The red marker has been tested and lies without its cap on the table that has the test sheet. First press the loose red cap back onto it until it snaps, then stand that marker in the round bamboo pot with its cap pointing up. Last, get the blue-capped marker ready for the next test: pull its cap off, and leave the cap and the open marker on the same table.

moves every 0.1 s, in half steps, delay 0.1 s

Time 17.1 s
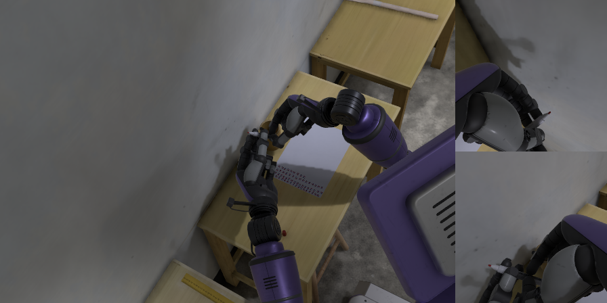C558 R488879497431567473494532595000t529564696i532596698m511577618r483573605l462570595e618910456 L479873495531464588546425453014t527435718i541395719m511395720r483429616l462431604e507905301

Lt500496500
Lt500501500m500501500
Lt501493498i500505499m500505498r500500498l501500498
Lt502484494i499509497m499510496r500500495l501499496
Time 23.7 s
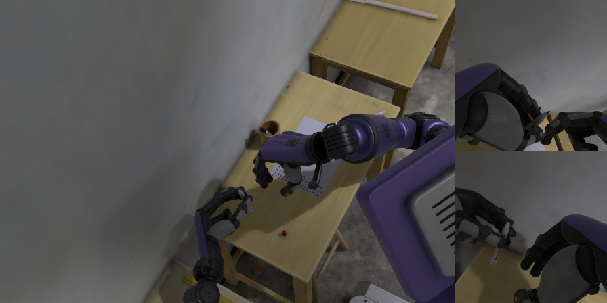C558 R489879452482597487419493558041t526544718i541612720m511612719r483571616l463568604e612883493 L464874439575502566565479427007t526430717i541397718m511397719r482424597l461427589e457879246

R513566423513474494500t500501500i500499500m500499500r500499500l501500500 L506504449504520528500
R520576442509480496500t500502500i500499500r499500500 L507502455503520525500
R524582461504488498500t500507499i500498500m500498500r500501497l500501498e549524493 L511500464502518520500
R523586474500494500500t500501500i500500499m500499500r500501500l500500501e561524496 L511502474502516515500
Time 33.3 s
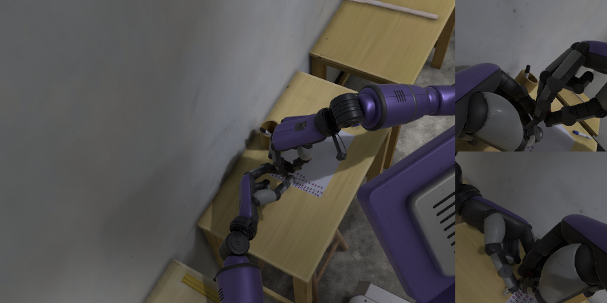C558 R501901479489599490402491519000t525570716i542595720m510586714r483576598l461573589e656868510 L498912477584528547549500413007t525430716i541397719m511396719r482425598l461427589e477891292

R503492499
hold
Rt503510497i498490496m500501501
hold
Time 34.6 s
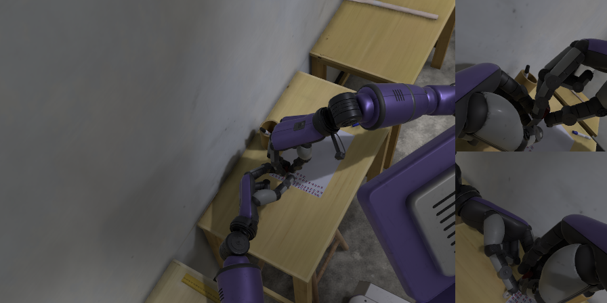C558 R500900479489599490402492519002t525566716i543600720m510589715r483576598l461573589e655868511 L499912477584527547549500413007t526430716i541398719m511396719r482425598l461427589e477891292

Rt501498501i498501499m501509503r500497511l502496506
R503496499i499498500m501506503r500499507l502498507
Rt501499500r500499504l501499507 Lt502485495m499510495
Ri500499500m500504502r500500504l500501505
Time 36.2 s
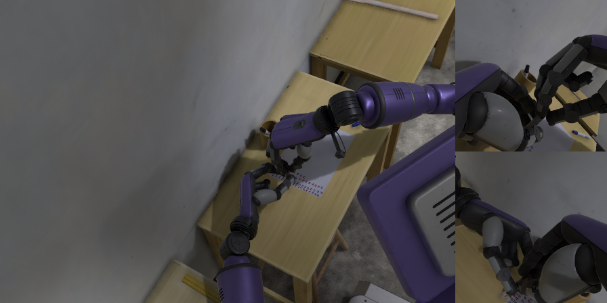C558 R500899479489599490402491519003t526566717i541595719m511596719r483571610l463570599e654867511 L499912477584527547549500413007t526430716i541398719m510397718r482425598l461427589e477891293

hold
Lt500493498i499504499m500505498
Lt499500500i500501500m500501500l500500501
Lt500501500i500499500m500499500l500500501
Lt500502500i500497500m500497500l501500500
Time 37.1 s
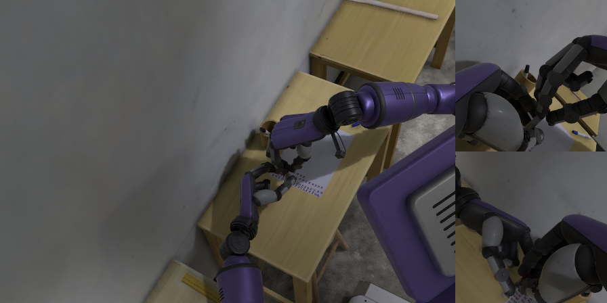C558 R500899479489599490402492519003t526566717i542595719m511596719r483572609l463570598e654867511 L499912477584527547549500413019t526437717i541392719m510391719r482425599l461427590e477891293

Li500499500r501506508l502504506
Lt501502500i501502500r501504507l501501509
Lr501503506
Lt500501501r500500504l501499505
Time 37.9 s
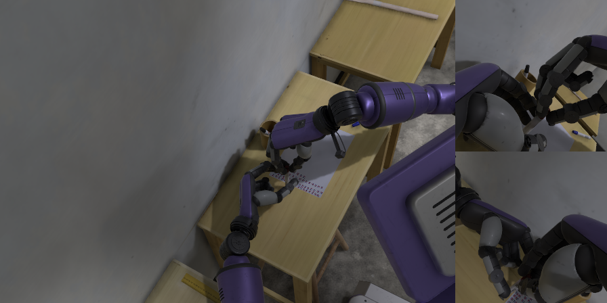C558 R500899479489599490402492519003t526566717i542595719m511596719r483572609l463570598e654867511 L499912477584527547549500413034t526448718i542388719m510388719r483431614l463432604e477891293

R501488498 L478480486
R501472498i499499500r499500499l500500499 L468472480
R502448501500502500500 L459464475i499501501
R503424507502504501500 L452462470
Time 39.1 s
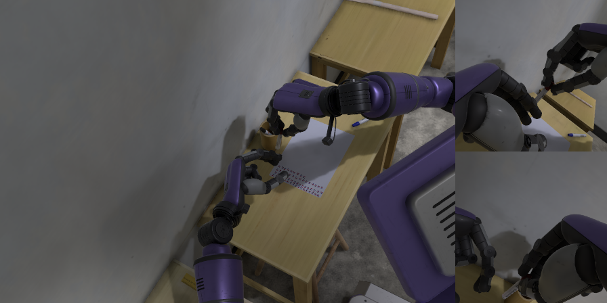C558 R498866500475596509423475558003t526566717i541595719m511596719r482571608l462570597e643863514 L493885472581544539538513408034t526448718i541389720m510388719r482430615l463432604e460875292

R487476589489548495500 L547436522505512526500e483448553
R486490590483548494500 L547438522506512525500e487448555
R487496586481546493500 L547442520504512524500e492452554
R489500578481542493500 L542446516503512521500e496458552
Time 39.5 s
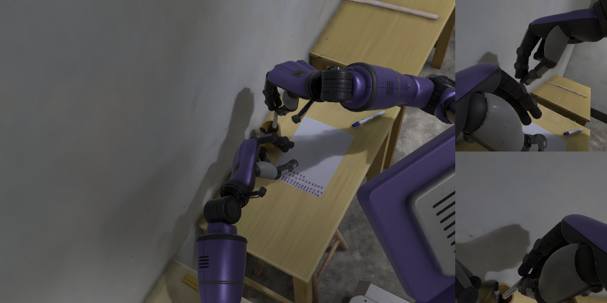C558 R495861518479598508448482583003t526566717i541595719m511596719r482571608l462570597e627862513 L502873477574558534526522406034t526448718i541389720m510388719r482430615l463432604e455863301

R494512560487532494500 L538452514503510518500
R498532529 L529464511502508515500
R502536508504506500500 L520474505504506509500
L511486502
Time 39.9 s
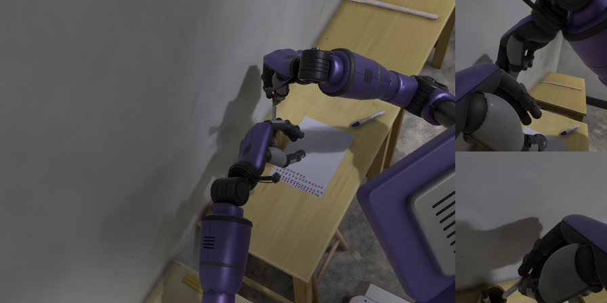C558 R493864530485599499467496594003t526566717i541595719m511596719r482571608l462570597e617862512 L509865480567568529515526405034t526448718i541389720m510388719r482430615l463432604e453853309

R503502499504502500500
hold
hold
R501498498
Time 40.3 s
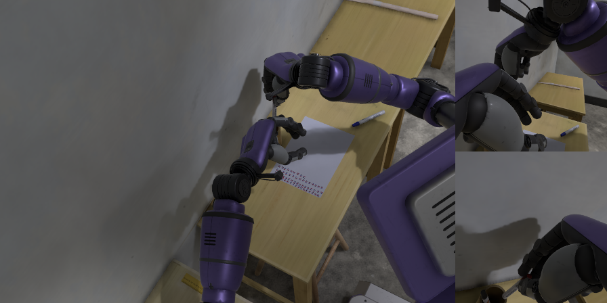C558 R494867530484599501468494595003t526566717i541595719m511596719r482571608l462570597e618863511 L510863481567569529513527405034t526448718i541389720m510388719r482430615l463432604e453853310

hold
R501498498
R503514495506500506500
R503532488510502514500e533530488
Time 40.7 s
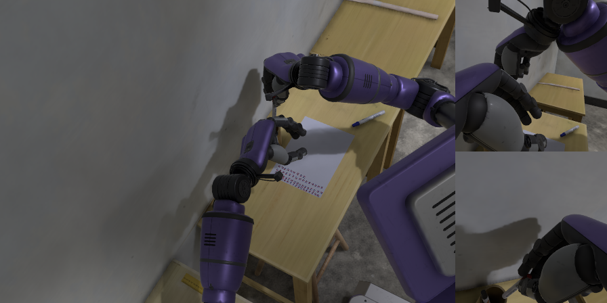C558 R493867530484599502468493595003t526566717i541595719m511596719r482571608l462570597e618863511 L510863481567568529513527405034t526448718i541389720m510388719r482430615l463432604e453853310

R501550487510502514500e537534483
R497556493
R492560497
R491560499 L501500498
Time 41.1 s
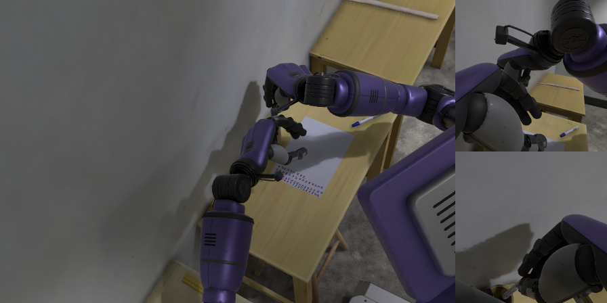C558 R492878529477597508470485594003t526566717i541595719m511596719r482571608l462570597e627869509 L510863481567568529513528405034t526448718i541389720m510388719r482430615l463432604e453853310

R493558500
R496554500
R496548500
R496544500e495514490
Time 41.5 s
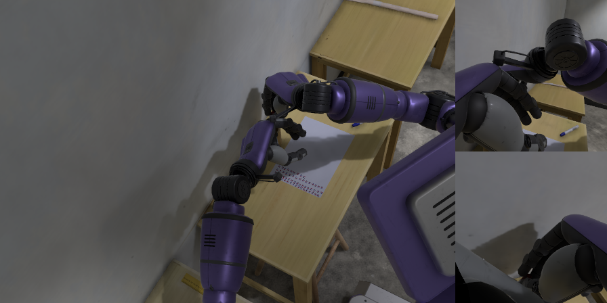C558 R491888529477597505469488594003t526566717i541595719m511596719r482571608l462570597e630874506 L510864480568568529514527405034t526448718i541389720m510388719r482430615l463432604e453854310

R498538499 L504486500501500506500i501499499
R500534500
R502526501
R503520499
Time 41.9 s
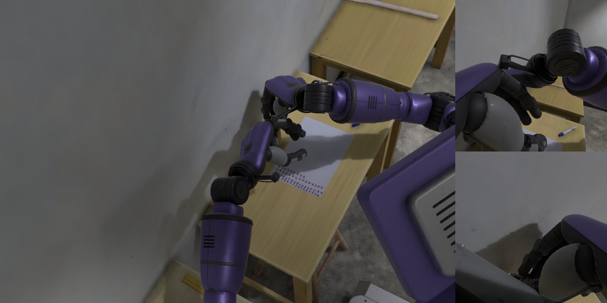C558 R489894529474597500467491594003t526566717i541595719m511596719r482571608l462570597e633875505 L510865480570566529515526405034t526448718i541388719m510388719r482430615l463432604e454855310

hold
hold
hold
L505496492i501499501
L506510483
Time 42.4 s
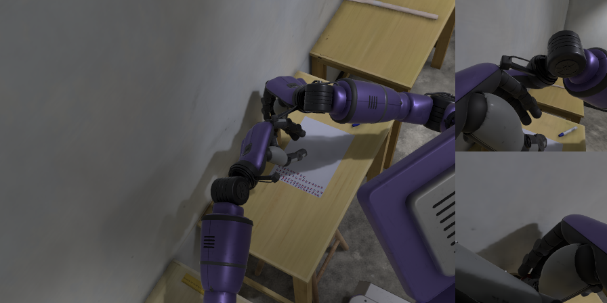C558 R489894529474597499468492594003t526566717i541595719m511596719r482571608l462570597e633876505 L510865480570565529515526405034t526448718i541388719m510388719r482430615l463432604e454855309

L505522465i500499500
L505526451
L503522438
L499514429i500501500
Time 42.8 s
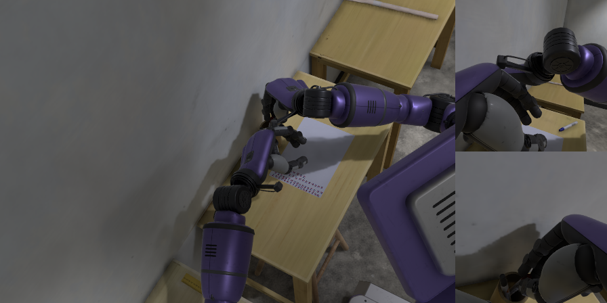C558 R489897529476597504469488594003t526566717i541595719m511596719r482571608l462570597e633876504 L510869474568567530515527405034t526448718i542387719m510388719r482430615l463432604e453859303

L499510426e485512444
L500510432
L500506458
hold
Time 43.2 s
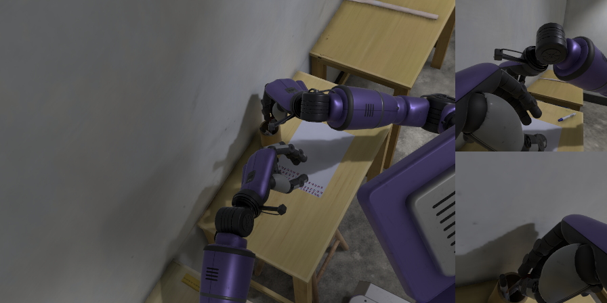C558 R489896529478597507470486594003t526566717i541595719m511596719r482571608l462570597e631876504 L509872460566568532515529405034t526448718i542388719m510388719r482430615l463432604e449862288

hold
hold
R501498498
Rt500502500m500499500
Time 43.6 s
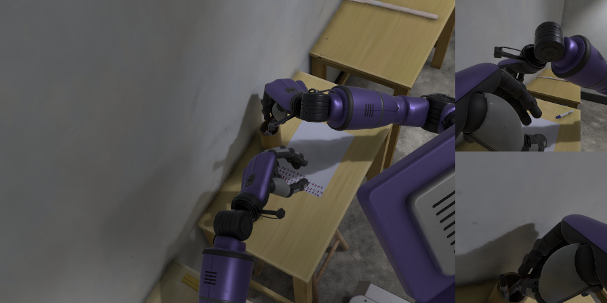C558 R489897529478597507470486594003t526566717i541595719m511596719r482571608l462570597e631876504 L509873458567568530514528405034t526448718i542388719m510388719r482430615l463432604e449862287

R503500499t500501500i500499500 L504498498
R503500499t500499500i500501500m500501500
R501500498t500498500i500502500m500502500
R500502500t500496500i500504500m500504500
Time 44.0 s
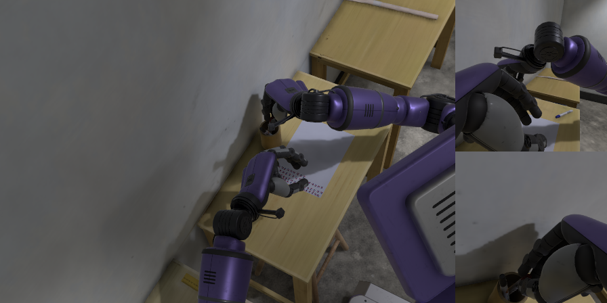C558 R489897529478597507470486594004t526565718i541595720m511596719r482571608l462570597e631876504 L509873458567568529513527405034t526448718i542388719m510388719r482430615l463432604e449862287

R500504500t500495500i500505500m500505500
Ri500508500m500506500r500500503l500499503
R501500498i500505500l501498504
R503496499r500500504l501499504
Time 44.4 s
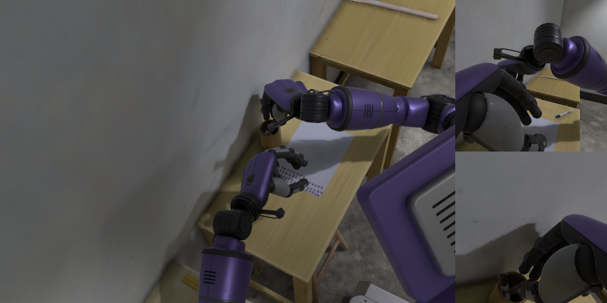C558 R489898530478597507470486594015t526560718i541602719m511602719r482571609l462570598e631876504 L509873458567568529513527405034t526448718i542388719m510388719r482430615l463432604e449862287

R507484497r500500504l501500503
R509466496r500500504l501500503
R513444494
R516432493e475478513
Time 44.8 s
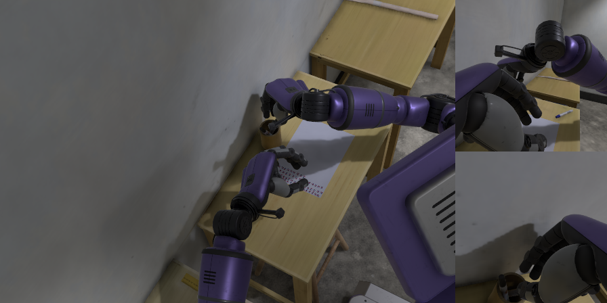C558 R490895529477597508470486594018t526560718i541604719m511604719r483571614l463568603e631876505 L509873458567568529513527405034t526448718i542388719m510388719r482430615l463432604e449862287

R512452496
hold
hold
hold
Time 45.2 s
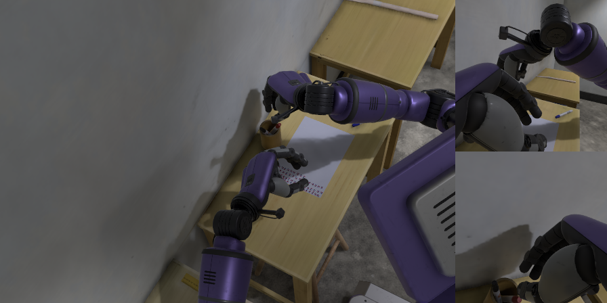C558 R492885528477597508470486594018t526560718i541604719m511604719r483571615l463568604e630872507 L509873458567568529513527405034t526448718i542388719m510388719r482430615l463432604e449861287

R546494505504500500500t500496500i500504500m500505500
R594492511510500499500t500494500i500506500m500506500
R617494516512498500500
R606498514509498496500e598476516
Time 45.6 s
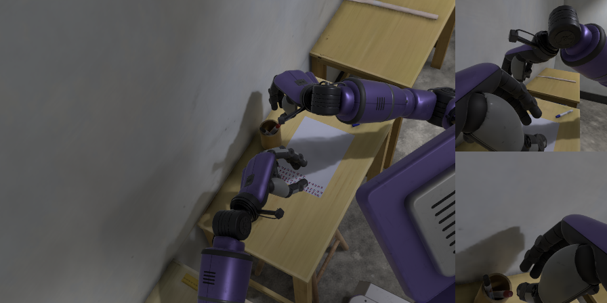C558 R498885529478597510470483594023t526558718i541606719m511607719r483571615l463568604e639872508 L509873458567568529513527405034t526448718i542388719m510388719r482430615l463432604e449861287

R566500508
R526500504
R504500500499502494500
hold
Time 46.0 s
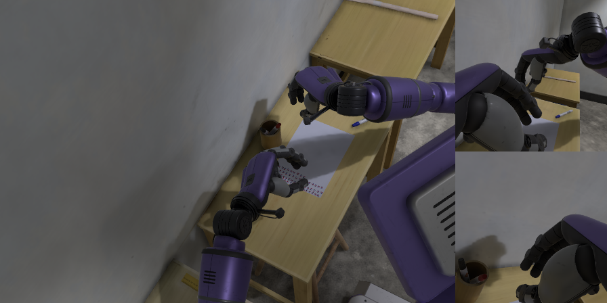C558 R515885532477596515468478592030t526554718i541610719m511610719r483571615l463568604e656868511 L509873458567568529513527405034t526448718i542388719m510388719r482430615l463432604e449861287

hold
hold
hold
R503500499
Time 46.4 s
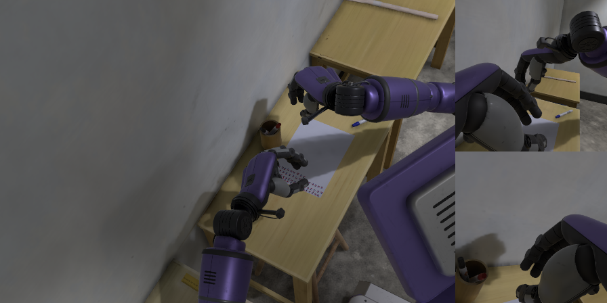C558 R515885532479597516469478593030t526554718i541610719m511610719r483571615l463568604e655868511 L509873458567568529513527405034t526448718i542388719m510388719r482430615l463432604e449861287

hold
hold
R502498501
hold
hold
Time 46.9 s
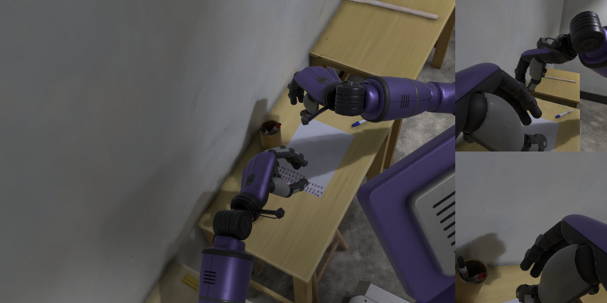C558 R515885532479597515469478593030t526554718i541610719m511610719r483571615l463568604e655868511 L509873458567568529513527405034t526448718i542388719m510388719r482430615l463432604e449861287

Rt500498501i500504501m500499500
Rt500483503i499521504m498487490
Rt500458504i496539504m498468459
Rt501446501i492556499m500468429
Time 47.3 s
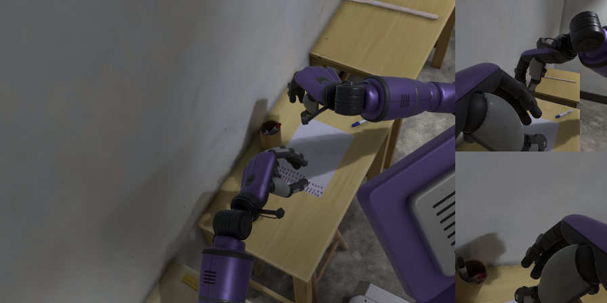C558 R515885533479597515469479593044t526542720i541626723m509599710r483571615l463568604e655868511 L509873458567568529513527405034t526448718i542388719m510388719r482430615l463432604e449861287

Rt501450495i489543495m502488436
Rt500469494i490527493m501499466
Rm501499489
Rt500496499m500500492
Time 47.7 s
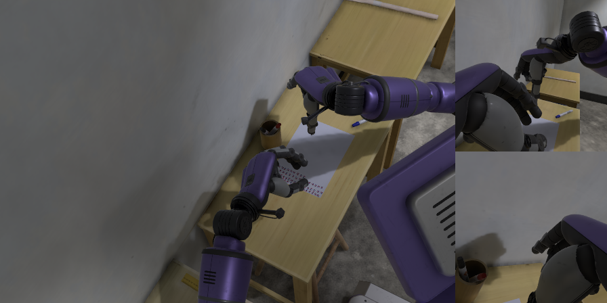C558 R515885533479597515469478593113t526485717i529673720m510576638r483571615l463568604e655868511 L509873458567568529513527405034t526448718i542388719m510388719r482430615l463432604e449861287

hold
hold
R529498502503500499500t500505501i499496500
R555498506506500499500t500511501i499489500
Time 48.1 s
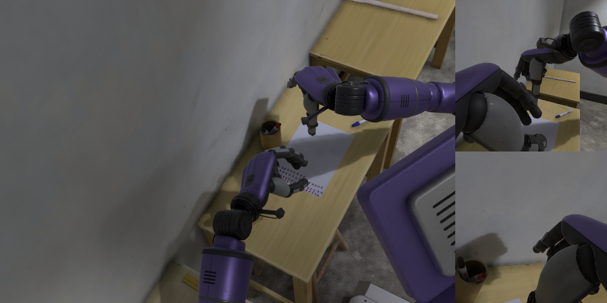C558 R516885533479597516469478592118t526482716i527676719m511576630r483571615l463568604e655868511 L509873458567568529513527405034t526448718i542388719m510388719r482430615l463432604e449861287

R568500507507500500500t500514501
R567504509506500499500t500513500i500496498
R565510512t500513500i500492499
R564512514503500495500t500512500i500489500e553468505
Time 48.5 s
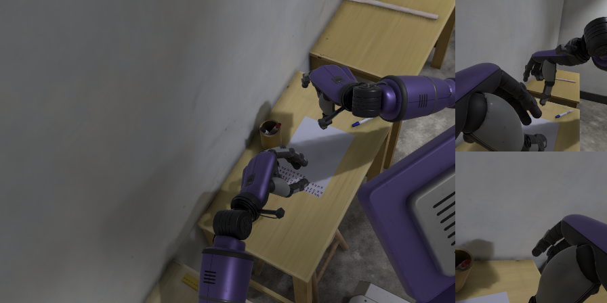C558 R529885535479596520468474591094t526499718i526664719m511576630r483571615l463568604e670863511 L509873458567568529513527405034t526448718i542388719m510388719r482430615l463432604e449861287

R563516513t500513500i500488500
R561520512501500494500t500512500i500488500
R561524512500500493500t500511500i500488500
R560526514t500510500i500488500
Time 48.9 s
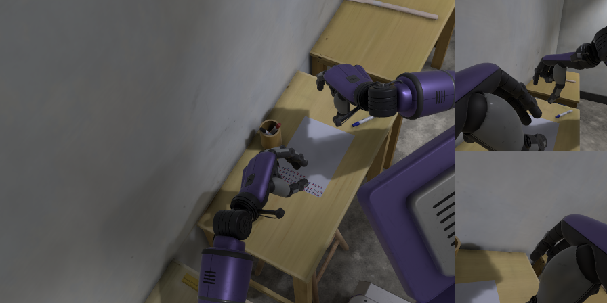C558 R540889537481596521467473590072t526514718i526649719m511576630r483571615l463568604e687852512 L509873458567568529513527405034t526448718i542388719m510388719r482430615l463432604e449861287

R560530514499502494500t500510500i500488500
R558534513498502492500t500510500i500488496
R557534514498502492500t500509500i500488489e522468502
R557534514500502493500t500509493i502488481e522468502
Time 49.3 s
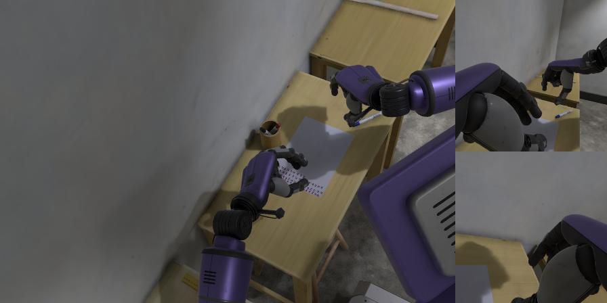C558 R553897539484597520465476590048t526529718i526629716m511576630r483571615l463568604e700839511 L509873458567568529513527405034t526448718i542388719m510388719r482430615l463432604e449861287

R554528512499502494500t500510488i502489484e520478498
R551524508499502494500t500507487i502490491e513482498
R549522509499502494500t499501496i501492498e506486499
R546522505499502494500t501503496e507508493
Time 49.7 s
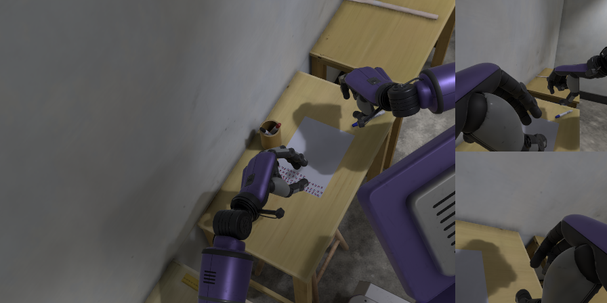C558 R562903541486597519464478591029t527541705i529615698m511576629r483571615l463568604e708826511 L509873458567568529513527405034t526448718i542388719m510388719r482430615l463432604e449862287

R544524501499500494500t503511494i500499500e512538481
R541524502t501504496i500498499m500500498r500500498l500501498e511552474
R543526503499500497500t501505494i500498500m500501501r500499501l501500500e512538477
R548530502499500494500t500500499i500499500r500499501
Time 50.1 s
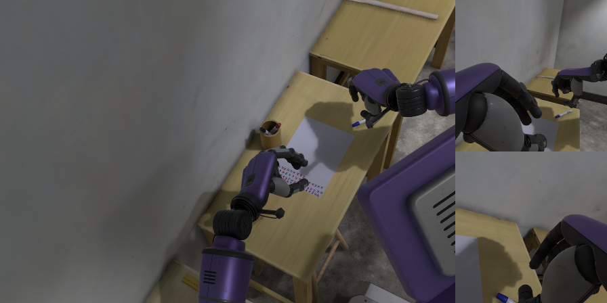C558 R570908543489598517463480591022t528546700i530612698m511576628r483571614l463569603e716831504 L509873458567568529513527405034t526448718i542388719m510388719r482430615l463432604e449862287

R551534501499500494500t500499499i500498499m500500498r500500498l500500498
R544530501498500496500t501500498i500498499m500500501r500501500l500500501
R538526500t501507498i500499500r500500501l500500501
R532522501499500497500t501507498i500499500m500501500r500500501l501500500
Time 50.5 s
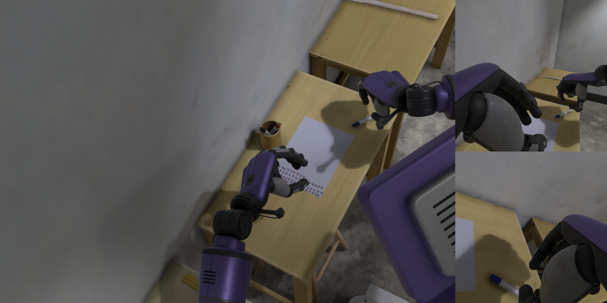C558 R580915544491598516462482591020t529547696i530611698m511576629r483571615l463568604e724837495 L509873458567568529513527405034t526448718i542388719m510388719r482430615l463432604e449862287

R526516500m500501496r500500496l501501496e488486516
R513506498t500500499m500500501r499500500l501500500e480480528
Rt500500499i500498500m500500499r500500498l500500499e472484534
Rt500499500i500499500m500500502r500500502l500500502
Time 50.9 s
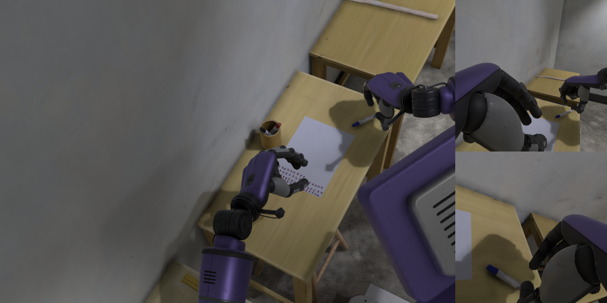C558 R584918544492599515461483591014t529553695i530610698m511576628r482570614l463569603e728838490 L509873458567568529513527405034t526448718i542388719m510388719r482430615l463432604e449861287

Rt500501500i500498499m500500498r500501498l500500498
Rt500501501i500501500m500500503r500500502l501500502
Ri500501500
R500498496
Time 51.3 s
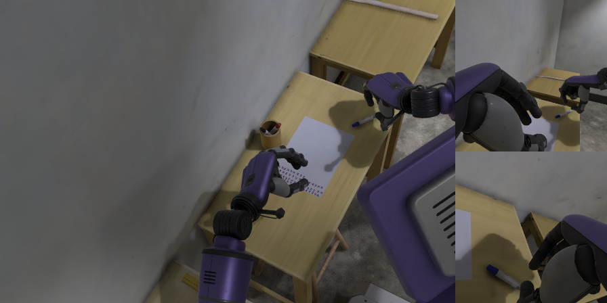C558 R584918544493599516462483591013t530553695i530610698m511576629r483570614l463569603e728838491 L509873458567568529513527405034t526448718i542388719m510388719r482430615l463432604e449862287

hold
R502498497500500500500
hold
hold
R498512503487500494500
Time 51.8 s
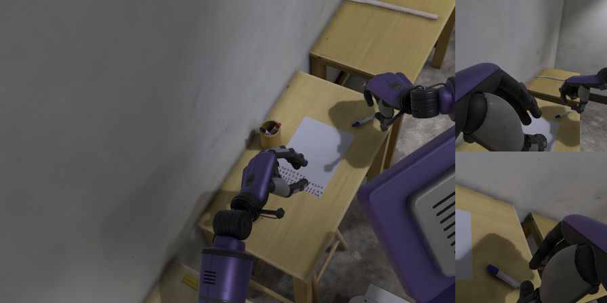C558 R584918544493599516462483591014t530554696i530611698m511576630r483570615l463569604e727838491 L509873458567568529513527405034t526448718i542388719m510388719r482430615l463432604e449862287

R496524510476500490500
R492530516468498487500
R493532515468498487500
R498530511478500491500
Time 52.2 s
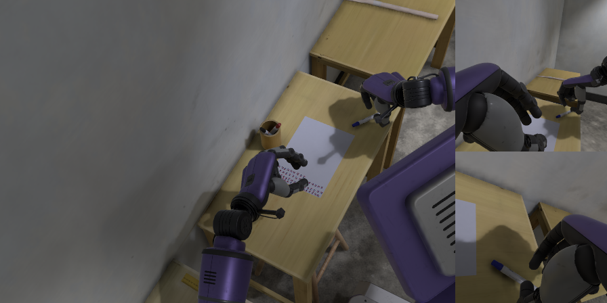C558 R583923544500600500461500592014t530554696i530611698m511576630r483570615l463569604e721832500 L509873458567569529514527405034t526448718i542388719m510388719r482430615l463432604e449862287

R503530507490500496500
R507528500497500501500
R508520498
R507510497
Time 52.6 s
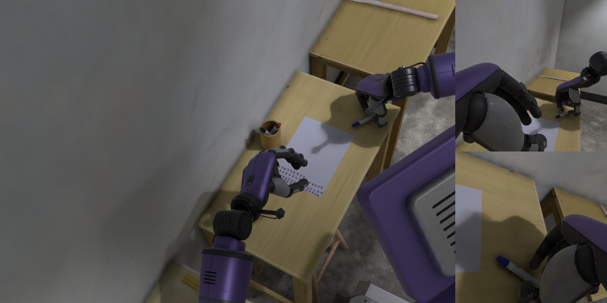C558 R583930545506599488461513591014t530554696i530611698m511576630r483570615l463569604e714823508 L509873458567568529514528405034t526448718i542388719m510388719r482430615l463432604e449862287

R505502496
hold
hold
R505502496i499500501
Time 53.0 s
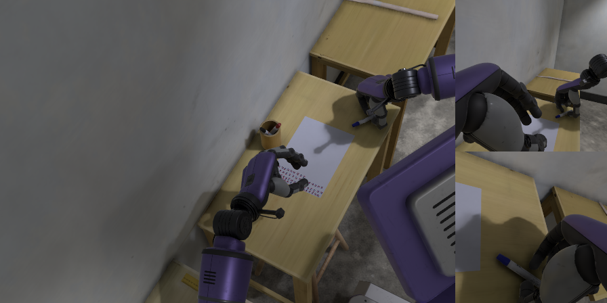C558 R583932546505599489461512591013t530554696i530611697m511576630r483570615l463569604e714824508 L509873458567568529513527405034t526448718i542388719m510388719r482430615l463432604e449862287

R505504496
hold
hold
Ri499501502
Ri499502502
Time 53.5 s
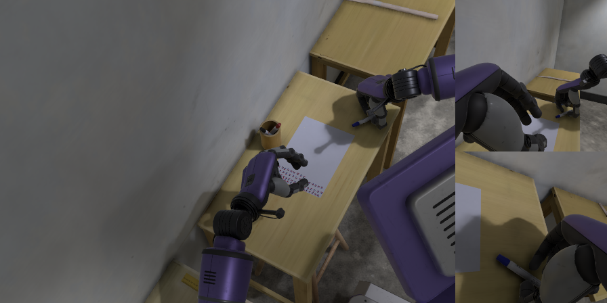C558 R583932546505599490461511591013t530554696i530609697m511576630r483570615l463569604e714824508 L509873458567568529513527405034t526448718i542388719m510388719r482430615l463432604e449862287

Rt500504500i500498502
Rt500505500i501496501
R505502492
R505502492t500503500i500495500
Ri500496501
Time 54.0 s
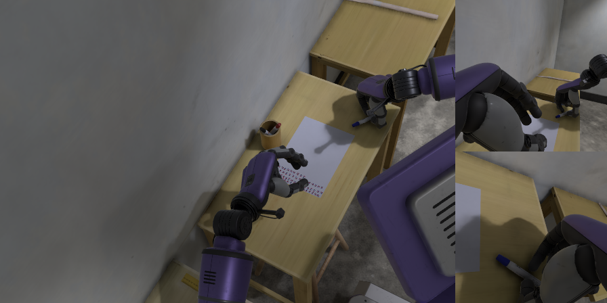C558 R583932546505599490461511591007t530558696i531606698m511576630r483570615l463569604e714824508 L509873458567568529513527405034t526448718i542388719m510388719r482430615l463432604e449862287

Rt500502500i500496501
Rt499503500i500496501
Rt499504500i500496501
Rt500504500i500495500
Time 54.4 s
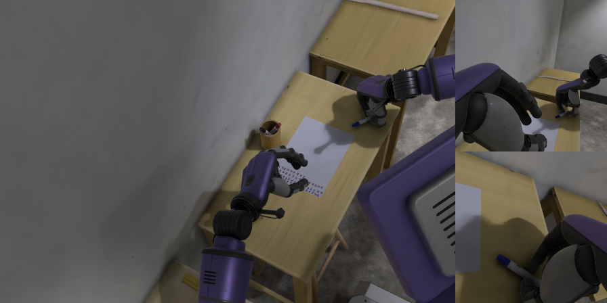C558 R582932546505599490461511591001t529561696i531600698m511576630r483570615l463569604e714824508 L509873458567568529513527405034t526448718i542388719m510388719r482430615l463432604e449862287

Rt500499500i500499500
Rt500501499i500499499m500500499r500500499l500500499
Rt501503498i501497498m500500495r500501495l500500496
Rm500499494r500500495l501500495
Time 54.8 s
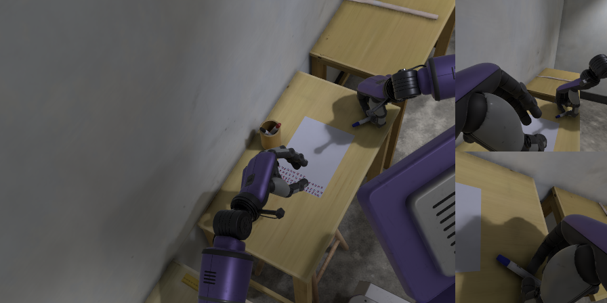C558 R583932546505599489461512591000t529562696i531598698m511576630r483570615l463569604e714824508 L509873458567568529513527405034t526448718i542388719m510388719r482430615l463432604e449862287

R505494496m500500494r500500495l501501496 L503498502t500497500i500503500m501503500
R503478495t500503499i500497500m500500494r500501495l501501496e480476521 L508498517t500495499i499502500m500501500l500500499
R500456493498500503500m500500495r500501495l500501496e486478515 L514498537t500498500i500502500m500502500l501500500
R489436484496500510500i500497499m500501496r499501496l500501496e498494503 L525498562t500495499i500502500m500502500r500499499l501500499
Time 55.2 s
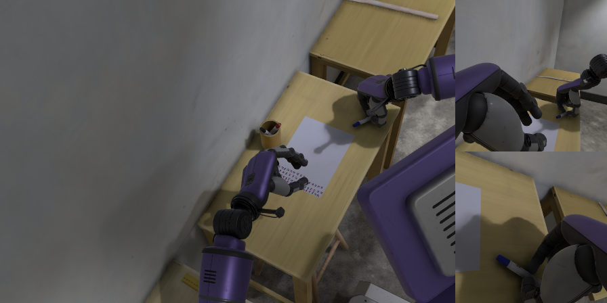C558 R583931546505599489461512591000t529563695i532597698m511576622r483571608l463570598e715824507 L510873459567568529514527405029t526446718i541390719m511390719r482430615l463432604e449862289

R477428469493500519500t500504499m500501497r499502497e506514490 L531496583t500501500i500501500m500501500r500500501l501500500
R459438449485498531500 L535496595t500501500r500500501
R447456437482498541500 L536496598
R443468429480498547500 L536500598
